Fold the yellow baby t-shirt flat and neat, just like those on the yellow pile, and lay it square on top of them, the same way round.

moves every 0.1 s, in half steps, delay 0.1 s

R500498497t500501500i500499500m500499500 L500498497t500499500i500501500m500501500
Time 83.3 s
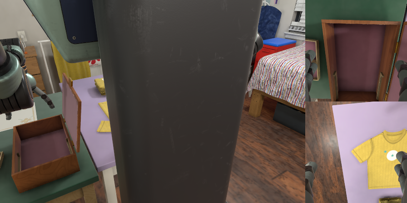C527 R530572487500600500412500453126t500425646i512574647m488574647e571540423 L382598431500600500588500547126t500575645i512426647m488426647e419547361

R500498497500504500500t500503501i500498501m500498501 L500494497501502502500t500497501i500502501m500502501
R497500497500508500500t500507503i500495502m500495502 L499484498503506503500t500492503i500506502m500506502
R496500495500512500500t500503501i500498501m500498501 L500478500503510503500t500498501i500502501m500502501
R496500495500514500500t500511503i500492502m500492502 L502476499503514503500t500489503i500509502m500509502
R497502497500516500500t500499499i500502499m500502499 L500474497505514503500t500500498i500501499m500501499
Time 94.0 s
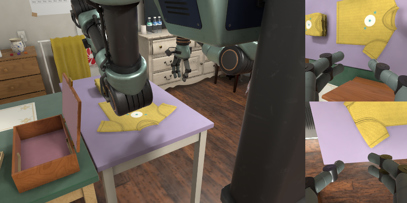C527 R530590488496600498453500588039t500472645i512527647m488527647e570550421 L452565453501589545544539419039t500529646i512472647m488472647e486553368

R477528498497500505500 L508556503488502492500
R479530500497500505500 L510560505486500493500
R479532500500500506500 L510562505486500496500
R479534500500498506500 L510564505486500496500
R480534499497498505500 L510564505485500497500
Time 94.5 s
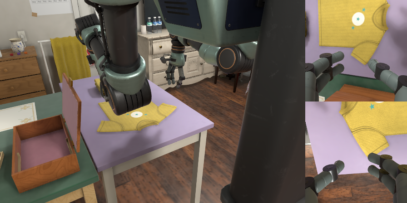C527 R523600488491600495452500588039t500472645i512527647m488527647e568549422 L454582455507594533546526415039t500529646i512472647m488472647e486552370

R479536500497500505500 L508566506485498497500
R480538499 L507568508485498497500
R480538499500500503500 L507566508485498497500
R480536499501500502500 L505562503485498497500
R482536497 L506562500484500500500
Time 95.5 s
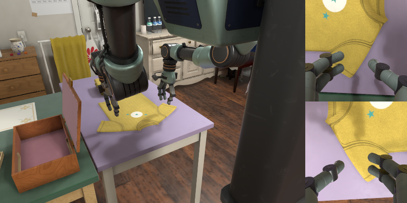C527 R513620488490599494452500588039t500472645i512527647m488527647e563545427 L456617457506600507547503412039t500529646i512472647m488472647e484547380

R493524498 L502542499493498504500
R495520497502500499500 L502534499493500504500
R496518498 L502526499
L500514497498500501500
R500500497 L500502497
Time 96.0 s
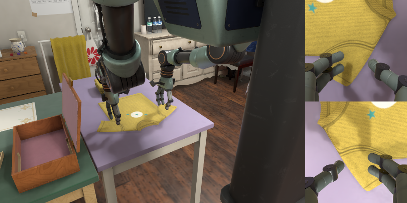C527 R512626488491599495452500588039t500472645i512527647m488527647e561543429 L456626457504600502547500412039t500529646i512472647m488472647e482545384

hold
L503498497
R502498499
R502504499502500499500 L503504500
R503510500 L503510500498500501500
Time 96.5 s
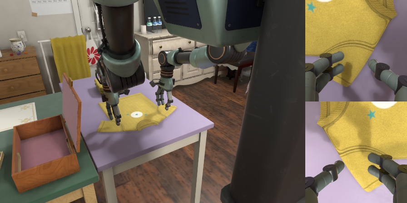C527 R512626488491600495452500588039t500472645i512527647m488527647e561543429 L457627457503600502547500412039t500529646i512472647m488472647e482545385

R502516499502500499500 L503516500
R502520499503500497500 L506518500
R503520497502500496500 L506518500500500503500
R503518497502500496500 L506520500
R502516499503500497500 L504516499
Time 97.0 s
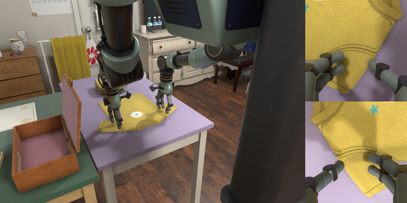C527 R512632488494600497452500588039t500472646i512527647m488527647e560541432 L458632458502600501547500412039t500529646i512472647m488472647e481542388

R502512499 L504512499
R503506497502500499500
R503500497
hold
hold
hold
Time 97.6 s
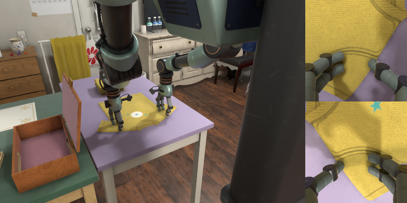C527 R512634488495600498452500588039t500472645i512527647m488527647e559540433 L458634458502600501547500412039t500529646i512472647m488472647e480542389

hold
L502498499
R503498497
hold
L502498499
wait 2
R502500499 L503500497
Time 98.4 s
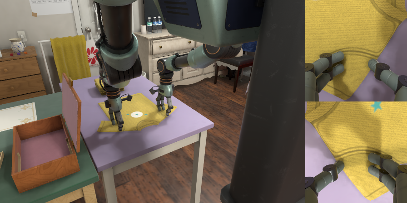C527 R512634488495600498452500588039t500472645i512527647m488527647e559540433 L458634458502600501547500412039t500529646i512472647m488472647e480541389

R502502499 L503502497
R503504497m500501500 L502504499m500499500
R503504497 L500504497
R503504497 L502504496i500499500
Ri500501500
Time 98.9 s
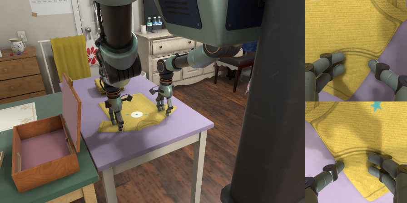C527 R512635488495600498452499588038t500472646i512527647m488527646e559540434 L458635458502600501547500412039t500529646i512473646m488473646e480541390

R503504497 Lm500498501
Rt500499500 Lt500501500
Rt500501500i500500499 Lt500499500m500499501
Rt500506499i500496499m500497500 Lt500493498i500505499m500504499
Rt500512497i500491498m500493499 Lt500486496i500510498m500510498
Rt500516495i500488497m500489497 Lt500482494i500514497m500514497
Rt500511496i500490498m500490498 L502502496t500487496m500511498
R503500495t500506498 Lt500493499m500507499
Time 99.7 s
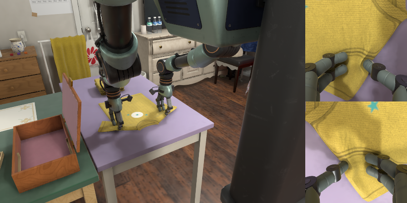C527 R512635489495600498452499588018t500484642i512518644m488520644e559540434 L458635458502600501547500412015t500514641i512482644m488482644e480541390

Rt500500501i500498501m500498501 L502498496t500500502i500502501m500502501
Rt500498502i500500501 Lt500502502i500500501m500500501
Rt500497503i500501502m500501502 Lt500506503i500497502m500496502
Rt500497502i500502501 Lt500509503i500494502m500493502
Rm500502502 L500498497t500510503i500493502m500493502
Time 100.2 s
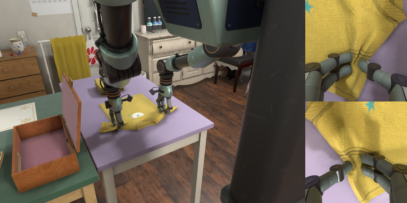C527 R512635488495600498452499588015t500484643i512516645m488517644e559540434 L458635458502600501547500412012t500514643i512485645m488485644e480541390

Rt500498501i500501501 Lt500508502i500492502m500492502
Ri500501501 Lt500507502i500493502m500493503
Lt500502501i500497501m500496502
Rt500498500i500502500m500502501 Lt500495499i500503500m500502500
Rt500498501i500503501m500503502 Lt500488496i500509498m500508498
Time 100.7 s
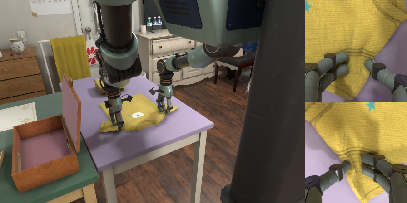C527 R512635488495600498452499588018t500482645i512517646m488517645e559540434 L458635458502600501547500412027t500523646i512479646m488479646e480541390

Rt500497501 Lt500483494i500513496m500511496
Ri500503501 Lt500489496i500510497m500509498
Rm500505502 Lt500496500i500504500m500504500
Ri500503501 Lt500502502i500500501m500500501
Rt500502500i500499500m500501501 Lt500503502i500499501m500498501
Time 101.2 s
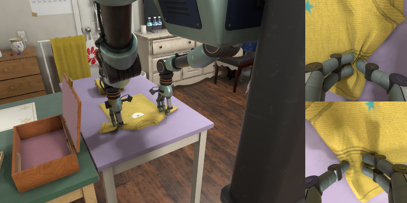C527 R512635489495600498452499588021t500480645i512518646m488516646e559540434 L458635458502600501547500412004t500510642i512489644m488489644e480541390

Rt500506498i500495499m500497500 Lt500505502i500497501m500496501
Rt500510497i500492498m500494499 Lt500507503i500494502m500495502
Rt500510497m500494499 Lt500508502i500494502m500494502
Rt500505499i500496499m500496499 Lt500507502i500494502m500494502
Rt500501500i500499500m500499500 Lt500506502i500494502m500495502
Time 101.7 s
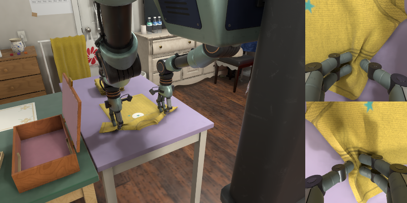C527 R512635488495600498452499588005t500489643i512512645m488511644e559540434 L458635458502600501547500412015t500517645i512485646m488484645e480541390

Rt500498501 Lt500499500i500500501m500499501
Rt500497501i500502501m500502501 Lt500492498i500506499m500505499
Rt500495502i500504502m500504502 Lt500485495i500511497m500510497
Rt500495502m500505502 Lt500486495i500510496m500510497
Ri500504502m500506503 Lt500493498i500506498m500506499
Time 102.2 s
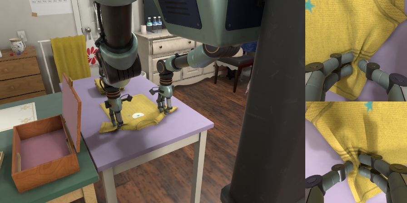C527 R512635488495600498452500588010t500485645i512513646m488512645e559540434 L458635458502600501547500412000t500507642i512491645m488490644e480541390

Rt500497501i500504501 Lt500499500i500502499m500501500
Rt500499501i500502501 Lt500501501i500501501m500500501
Rt500505498i500497499m500499500 Lt500502501i500500501m500499501
Rt500511496i500492497m500495498 Lt500505502i500497501m500497501
Rt500514494i500489496m500492497 Lt500506502i500496501m500496501
Rt500509496i500492497 Lt500506502i500495501m500495502
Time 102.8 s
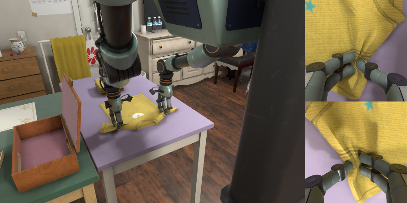C527 R512635488495600498452500588003t500490643i512510645m488511644e559540434 L458635458502600501547500412003t500510644i512490645m488490645e480541390

Rt500504499i500496500m500497500 Lt500505502i500495502
Ri500497499m500497500 Li500497501
Rt500507497i500493498m500494498 Lt500495498i500504499m500502499
Rt500507497i500494498m500494498 Lt500488495i500510497m500508497
Rt500505498i500495499m500496499 Lt500483492i500513495m500512495
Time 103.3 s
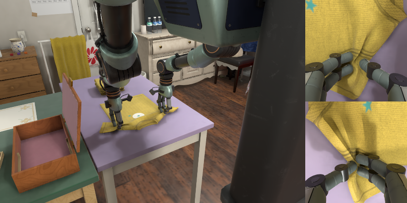C527 R512635488495600498452500588000t500493642i512507644m488508644e559540434 L458635458502600501547500412007t500512644i512488646m488488645e480541390

Rt500503499i500497499m500498500 Lt500487494
Rt500502500i500498500 Lt500492497i500507497m500506498
Rt500507498i500495498m500495499 Lt500488495i500510496m500509497
Rt500510496i500492497m500493498 Lt500488494i500511496m500510496
Rt500517491i500486494m500487495 Lt500482490i500515493m500515493
Rt500520488i500483492m500484492 Lt500481489i500517492m500516493
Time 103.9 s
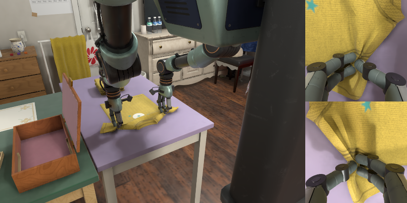C527 R512635488495600498452500588000t500493643i512505645m488507645e559540434 L458635458502600501547500412000t500506643i512493645m488493644e480541390

Rt500521488i500483492m500483492
hold
Lt500480488i500517492m500516492
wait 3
R503490497498500501500 L502490496
R505480496500500503500 L502480496502500499500
R505470496500500506500 L502470496503500497500
R505464493500500506500 L503464495505500496500
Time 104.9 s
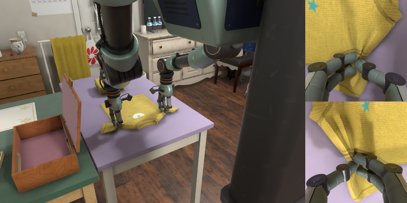C527 R513633488494600498452499588000t500494643i512504644m488507645e561543430 L458633458503600502547500412000t500506643i512493645m488493645e482543387

R505460496500500506500 L503460495506500498500
R503460495500500506500 L502460496505500496500
R503460497500500506500 L502460499505500496500
R503464497500500506500 L500464497505500496500
R503470497498500504500 L502470496
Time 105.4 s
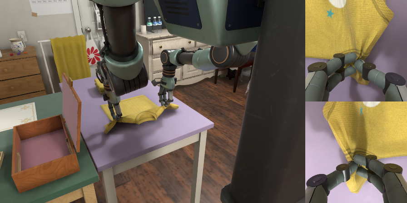C527 R513622488488599497452497588000t500494643i512504644m488507645e564547424 L459622457506600506548503412000t500506643i512493645m488493645e485547381

R503476497498500504500 L502476496503500497500
R503486497 L502486499
L500494497
hold
hold
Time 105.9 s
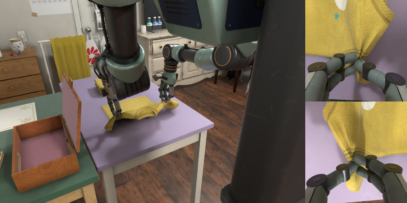C527 R514619487486599496452497588000t500494643i512504644m488507645e565547424 L459618457508599508548504412000t500506643i512493645m488493645e485548380

hold
L502498499
hold
R502494499 L502496499
R502488496501500502500 L500490497503502497500
R503482495501500504500 L502482496506502495500
R505476493501500507500 L502478493506500495500
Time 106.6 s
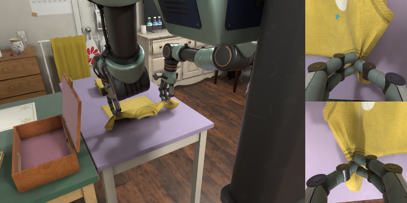C527 R514617487485599497453496588000t500494643i512504644m488507645e566548422 L459617457510599510547504412000t500505643i512493645m488493645e485548378

R505472493501500507500 L502474493508500493500
R503470492501500507500 L502472493509500495500
R505466493502498509500 L503470492509500495500
R506466492504498507500 L505466490509502495500
R508462491505500509500 L505462490510502497500
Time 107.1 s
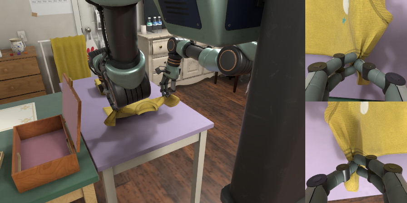C527 R515609486478597499452490587000t500494643i512504644m488507645e569551418 L460609456514597518547509412000t500505643i512493645m488493645e486551373

R508460488505500509500 L506460489511500498500
R509458489505500509500 L506458489511500498500
R508456488503498510500 L508456488511502498500
R509456489503498510500i500485492 L508456488511502498500
R511454488506498510500 L510454487513502497500
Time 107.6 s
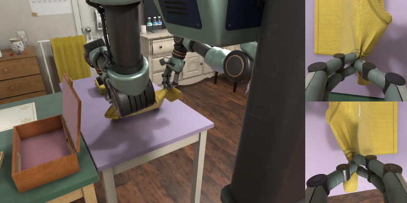C527 R517597483468595503453482586000t500494643i512504644m488507645e573553412 L462598453516594528546518413000t500505643i512493645m488493645e489553367

R512454487506500510500 L511454485512502495500
R511452485506500510500t500521487 L511452485513502497500
R513454484507498508500 L510454484513502500500
R513454484508498509500 L511454482513502500500
R514454483508498509500 L513452484513502500500
